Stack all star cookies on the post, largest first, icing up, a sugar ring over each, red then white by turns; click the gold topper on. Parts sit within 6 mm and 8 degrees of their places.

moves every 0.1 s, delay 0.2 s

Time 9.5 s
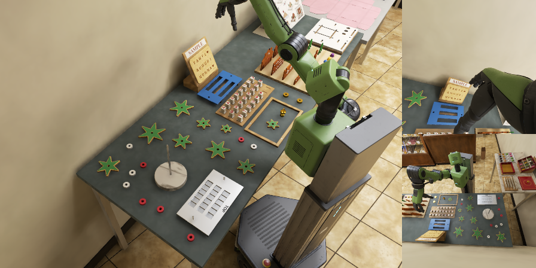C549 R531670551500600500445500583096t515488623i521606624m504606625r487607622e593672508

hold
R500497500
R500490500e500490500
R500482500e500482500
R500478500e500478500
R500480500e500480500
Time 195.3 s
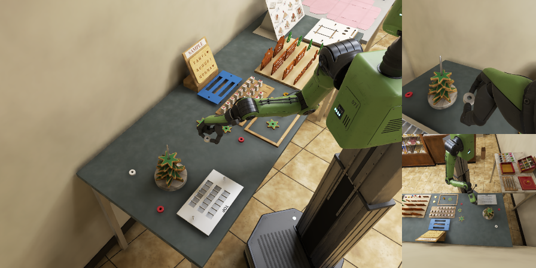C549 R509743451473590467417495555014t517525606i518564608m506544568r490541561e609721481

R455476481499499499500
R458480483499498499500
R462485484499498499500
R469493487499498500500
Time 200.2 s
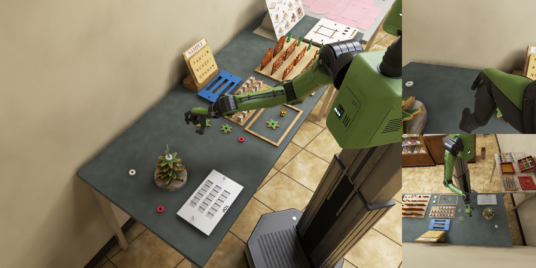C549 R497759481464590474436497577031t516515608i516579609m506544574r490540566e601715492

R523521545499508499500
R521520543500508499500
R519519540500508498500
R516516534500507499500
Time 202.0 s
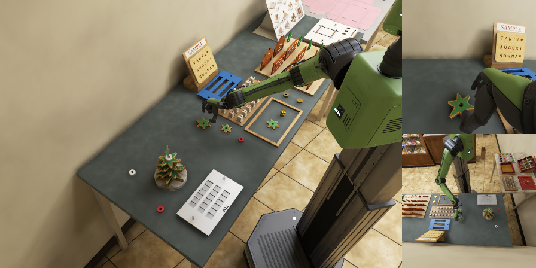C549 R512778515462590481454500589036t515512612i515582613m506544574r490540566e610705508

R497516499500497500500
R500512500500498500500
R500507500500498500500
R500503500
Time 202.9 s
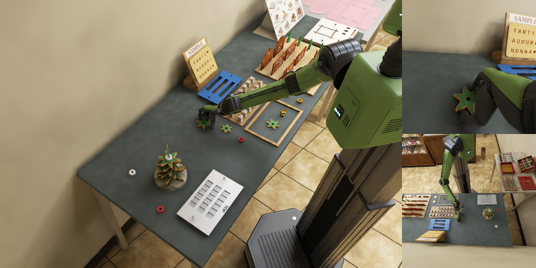C549 R509787513463590478448500586037t515511612i515582614m506544574r490540566e606710501

R498508499t501511495i502490495
Rt500506499i501497499
Rt499502499i501496499m500500499
Rt499505498i501494498m500500497r500500497
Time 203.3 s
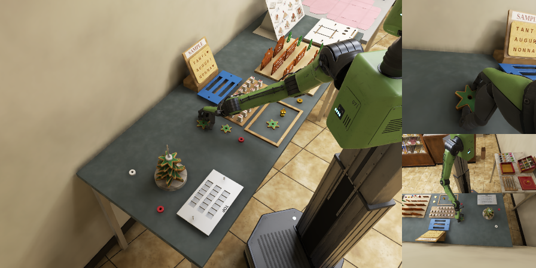C549 R509789513464590478447500585026t517518607i516575608m506544574r490540566e605711499

R500502500t499507498i501492497
R500496499500499500500m500500497r500500497
R500488498501499501500i501493498m500500497r500500497
R497477492501497501500m500500497
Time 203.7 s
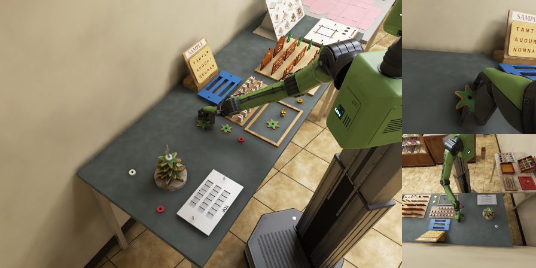C549 R508789513464590478447500585026t517518607i516574608m506544572r490540564e604711499

R494469485502496502500t501506498m500500497r500500497
R490465475502496501500
R485464466502496501500m500500497r500501497
R483465462
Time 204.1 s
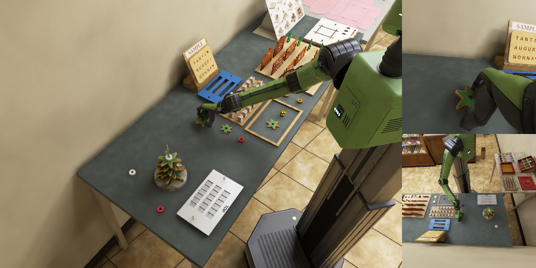C549 R507780510463590478444497583026t516519607i516574608m506544568r490540560e607709503

R482466461501498500500m500500497r500501498
R482466460501497500500
R483467460500497499500t500505499m500501498r500501498
R483467460500497499500
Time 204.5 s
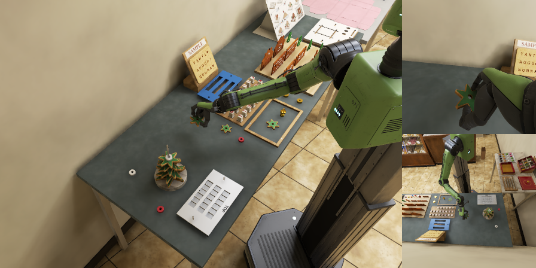C549 R499763493463591479440495580025t517519607i516575608m506544565r490542557e603711499

R482467460500496499500
R481468459499495499500
R481469459499494499500
R481469459499492499500
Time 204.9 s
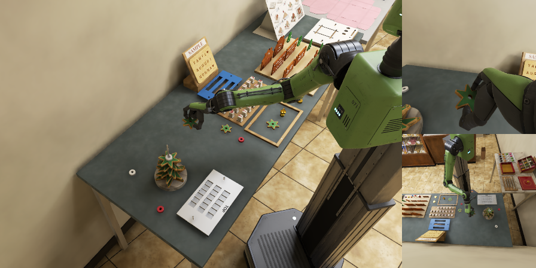C549 R493750478466591477437495577026t517519607i516574608m506545563r490542556e597715492

R481470459499491499500
R481472458499490500500
R480474457498489500500
R481482458498490499500
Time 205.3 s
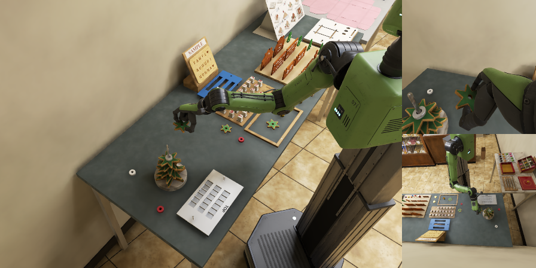C549 R485737461470591473429497570026t517519607i516574608m506545563r490542556e585718478

R482490461498490499500
R486497468498491500500
R489502476499493500500
R493504484499496500500
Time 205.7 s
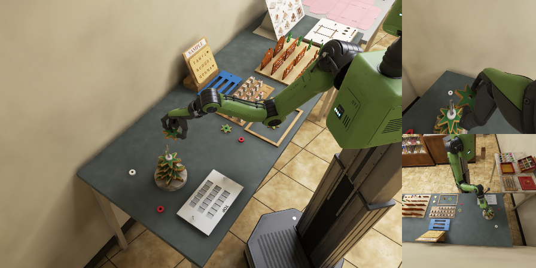C549 R477728443475591467419499558026t517519607i516574608m506545563r490542556e574717463

R496502490499497500500
R498501495
hold
hold
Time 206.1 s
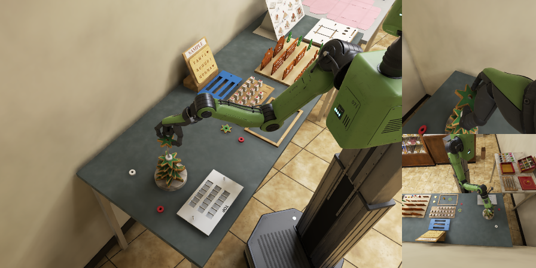C549 R474729435478591464415500552026t517519607i516574608m506545563r490542556e571717457

hold
R501502501501499501500
R502503501502497502500
R502505500502497502500
R501506500
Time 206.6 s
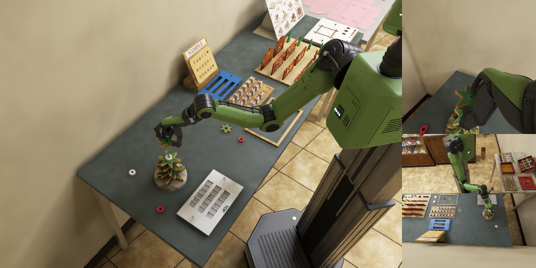C549 R474730435478591464414499551026t517519607i516574608m506545563r490542556e572717457

R500508500
R499509500
R500511500
R500513500
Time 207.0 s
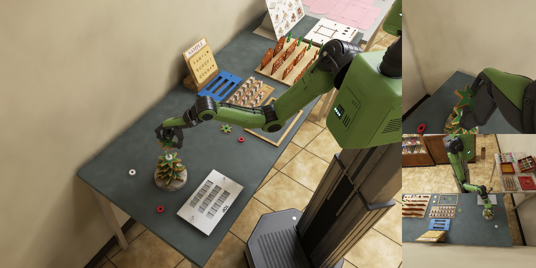C549 R474733435477591465413497549026t517519607i516574608m506545563r490542556e574718457

R501518500500499500500
R501524500
R501526500500499500500
R501525500500499500500
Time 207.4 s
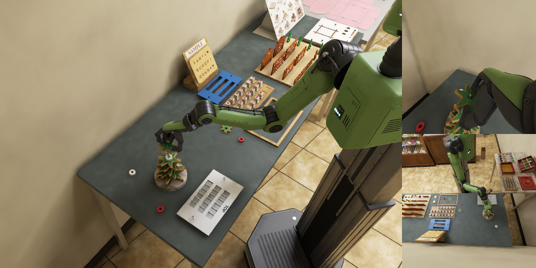C549 R474738435477591465412497548026t517519607i516574608m506545563r490542556e575719457

R500521500
R500515500
R500509500
R500505500
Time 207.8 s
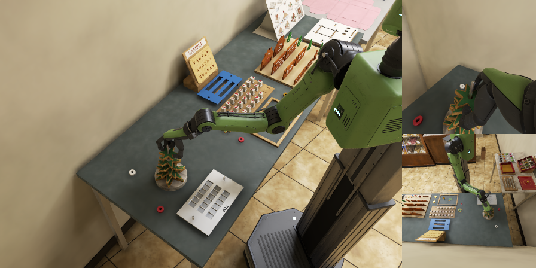C549 R474750435478591464412498547026t517519607i516574608m506545563r490542556e578720457

hold
hold
hold
R500498500t500503499i501496499
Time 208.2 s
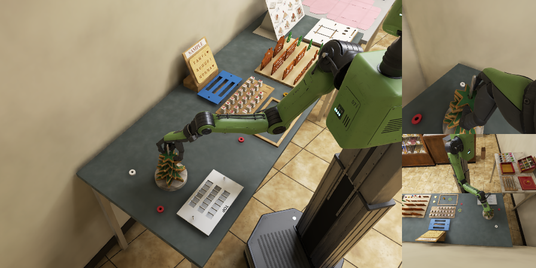C549 R474752435478591464412497547026t517519607i516574608m506545563r490542556e578720457

R500495500t500499500i500499500
R501493501t500498500i500502500
R502491503500500501500t499497501i499503500
R506488510500502502500t499496502i499504500
